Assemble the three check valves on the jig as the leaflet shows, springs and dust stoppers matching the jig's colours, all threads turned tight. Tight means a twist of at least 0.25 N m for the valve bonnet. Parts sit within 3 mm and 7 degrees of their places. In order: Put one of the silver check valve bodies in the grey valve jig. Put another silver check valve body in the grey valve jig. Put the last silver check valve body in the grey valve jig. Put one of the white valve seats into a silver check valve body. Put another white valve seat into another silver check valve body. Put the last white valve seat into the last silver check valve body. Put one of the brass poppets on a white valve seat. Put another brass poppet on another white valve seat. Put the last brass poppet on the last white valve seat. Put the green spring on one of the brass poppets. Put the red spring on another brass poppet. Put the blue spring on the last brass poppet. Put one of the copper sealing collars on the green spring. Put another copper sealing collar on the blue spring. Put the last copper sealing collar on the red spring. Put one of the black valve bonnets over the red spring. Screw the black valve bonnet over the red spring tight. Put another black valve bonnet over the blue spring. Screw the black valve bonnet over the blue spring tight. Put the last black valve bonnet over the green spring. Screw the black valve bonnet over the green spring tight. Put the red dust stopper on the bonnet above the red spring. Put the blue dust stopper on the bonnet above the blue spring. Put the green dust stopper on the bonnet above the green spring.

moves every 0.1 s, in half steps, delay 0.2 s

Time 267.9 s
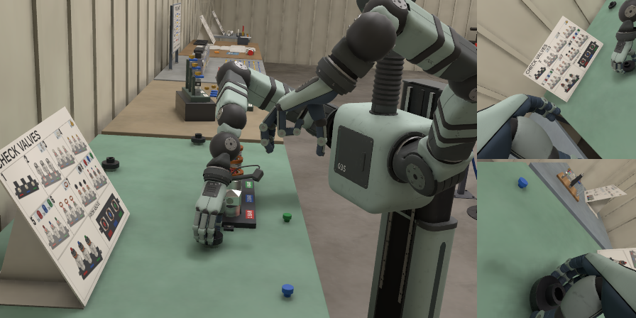C517 R494628535500600500473500404048t513507604i518567605m503568606r490565602e501554624 L527554465500600500598500482066t513500605i520421606m505422606r492466555e605526493

Ri500492499m500495499r500499500
Rt500511499
hold
R501498503
R501488503500498500500
R501472503500494500500
R502448510500480500500
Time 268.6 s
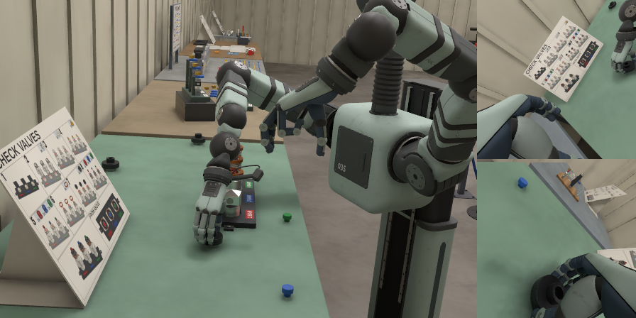C517 R494627535500600500473500404046t513510605i518567605m503569605r490563602e501554624 L527554465500600500598500482066t513500605i520421606m505422606r492466555e605526493

R504422519500456500500
R507410534498440499500
R510410546498434499500
R513416554500432500500
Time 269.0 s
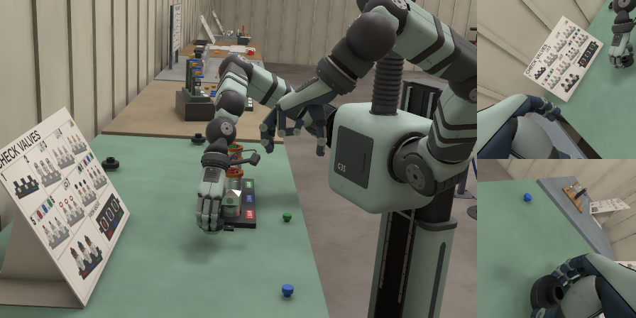C517 R494617537500600500490500401046t513510605i518567605m503569605r490563602e502549628 L527554465500600500598500482066t513500605i520421606m505422606r492466555e605526493

R515420561503434499500
R516428568501434498500
R516438577501432498500
R519452585500432500500
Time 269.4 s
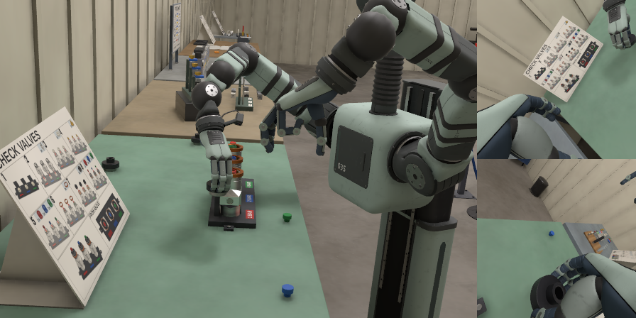C517 R497599548500600500539500408046t513510605i518567605m503569605r490563602e506541637 L527554465500600500598500482066t513500605i520421606m505422606r492466555e605526493

R519464591500434500500
R518480582503442499500
R515496561503458499500
R510504537503476499500
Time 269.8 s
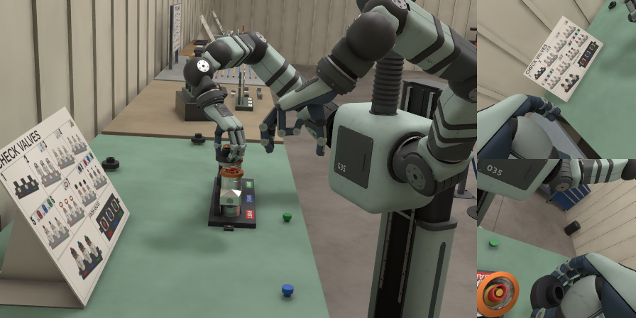C517 R500588566499600499579500439046t513510605i518567605m503569605r490563602e512534643 L527554465500600500598500482066t513500605i520421606m505422606r492466555e605526493

R503504517502490501500
hold
R501498503500500500500
hold
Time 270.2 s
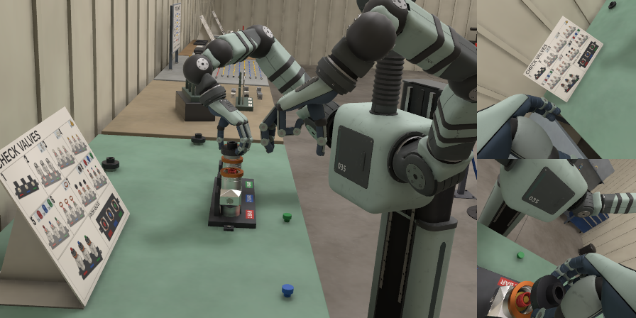C517 R502588574500600500590500457046t513510605i518567605m503569605r490563602e516531644 L527554465500600500598500482066t513500605i520421606m505422606r492466555e605526493

R503508503
R507524505e485514500
R506534507501500498500
R504536506
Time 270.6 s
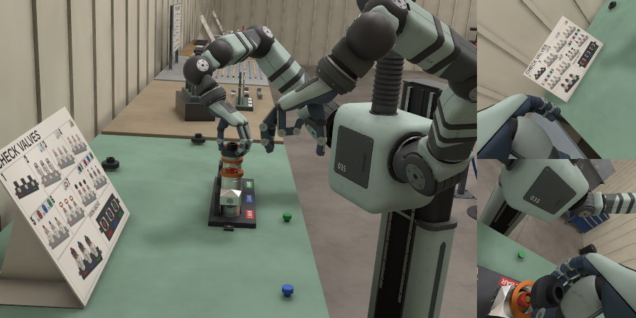C517 R502589575500600500590500457046t513510605i518567605m503569605r490563602e515531644 L527554465500600500598500482066t513500605i520421606m505422606r492466555e605526493

R503532503
R503526503
R501514503
hold
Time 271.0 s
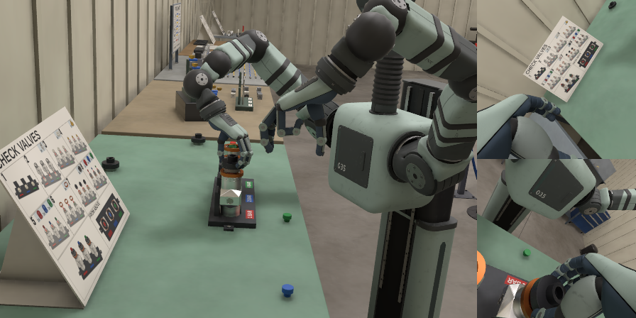C517 R503597575501600500590499457046t513510605i518567605m503569605r490563602e512534645 L527554465500600500598500482066t513500605i520421606m505422606r492466555e605526493

R504500502
hold
R501500503
R501500503500524500500
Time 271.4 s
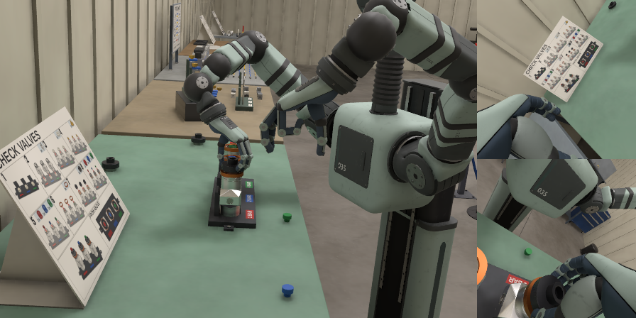C517 R503598575501600500590500457046t513509605i518567605m503569605r490563602e512535645 L527554465500600500598500482066t513500605i520421606m505422606r492466555e605526493

R502500501499566502500
R501500503499596502500
R501500503500604500500
R500502500500606500500m501496500r500498499
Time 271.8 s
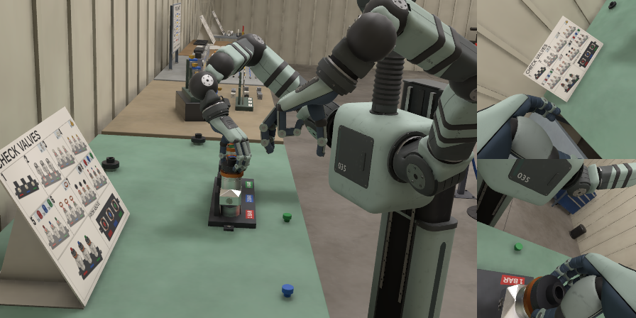C517 R503598575500600500571500430046t512510605i518567605m503569605r490563602e511538652 L527554465500600500598500482066t513500605i520421606m505422606r492466555e605526493

R501502498500606500500
R500500500500606500500e518490519
R497500501500606500500
R497500501499606502500t502512499i499493499m500495499r500499500
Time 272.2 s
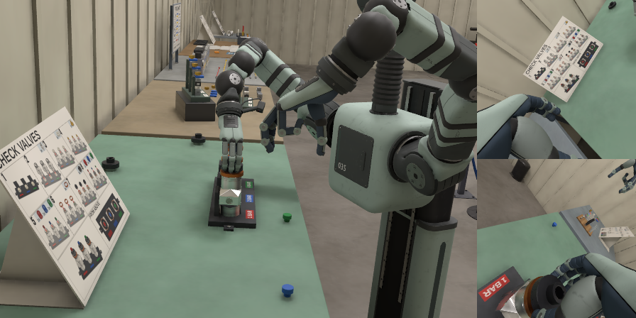C517 R504598574501600500500500400046t512510605i518567605m504569606r490562602e514541666 L527554465500600500598500482066t513500605i520421606m505422606r492466555e605526493

R499500502499604502500
R500500500500606500500
R498500499500606500500e544434380
R497500501499606502500
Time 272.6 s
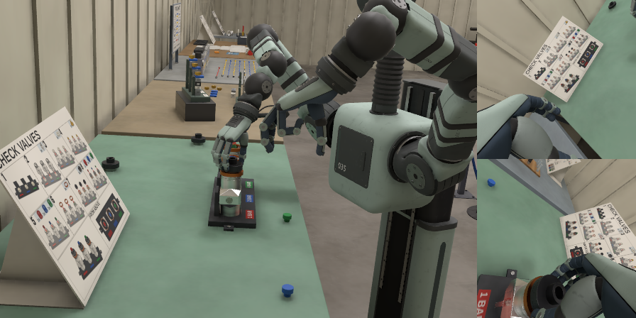C517 R503598574501600500428500430046t513509605i518567605m504568605r490562602e520531659 L527554465500600500598500482066t513500605i520421606m505422606r492466555e605526493

R499500502499606502500e561460372
R500498504500606500500e570472376
R500498504499606502500e574486382
R498500504499582502500t501506500i499497500m500498500e561496411
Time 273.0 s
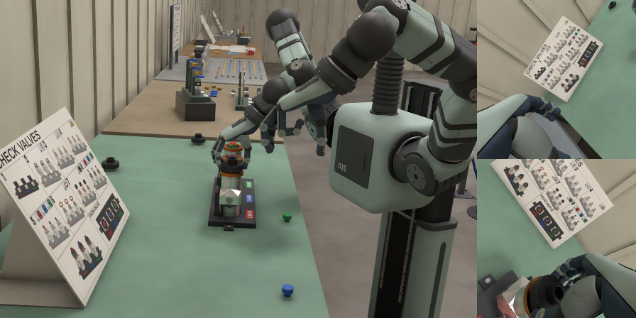C517 R503598574501600501400501503046t513509605i518567605m504568605r490562602e531519633 L527554465500600500598500482066t513500605i520421606m505422606r492466555e605526493

R499498502499538502500t501500500i501500500m500499500
R500498504t500499500i500501500m500501500r500501500
hold
Rt500499500i500501500m500502500r500502500
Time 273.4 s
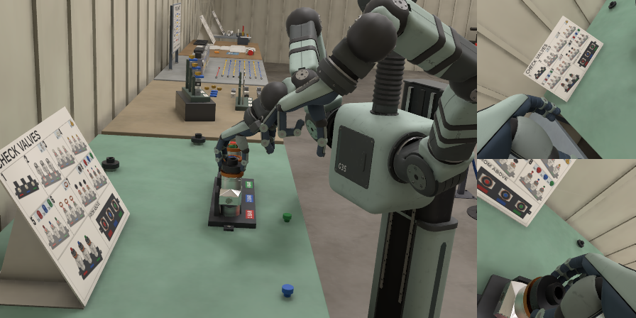C517 R502598574500600500413500549048t513508605i518568605m504569606r490562602e543517615 L527554464500600500598500482066t513500605i520421606m505422606r492466555e605526493

R502500501500500500500i500502500m500502500r500502500
Rt500496500i500505500m500505500r500506500
Ri500505500r500509500
Rt500498500r500509500
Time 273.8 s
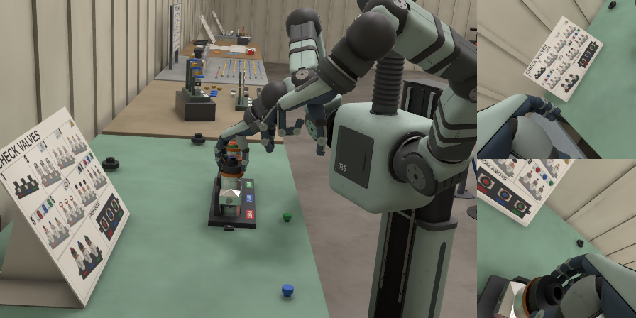C517 R502598574500600500413500549051t513506605i518569605m504571606r490564602e543517614 L527554465500600500598500482066t513500605i520421606m505422606r492466555e605526493

Rr500506500
Rt500501500
Ri499501500
hold
hold
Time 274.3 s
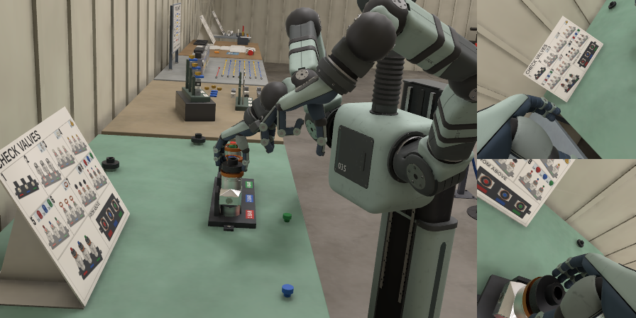C517 R502598574500600500413500549057t513504605i518574605m504574605r490574602e543517614 L527554465500600500598500482066t513500605i520421606m505422606r492466555e605526493

R501498503500456500500
R501498503500410500500e468488591
R503496503498396499500e441504614
R503498503499396497500e422528621
R502498501501396498500
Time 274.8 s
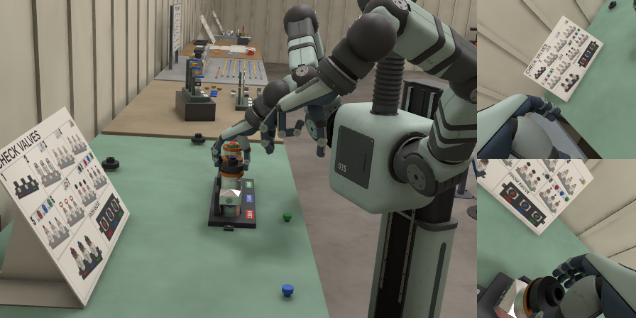C517 R502598574500600501402500517057t513504605i517574605m504574605r490574602e540515624 L527554464500600500598500482066t513500605i520421606m505422606r492466555e605526493

R502500501500396500500e438556621
R505500502500394500500
R505500504500394500500
R502500505500394500500
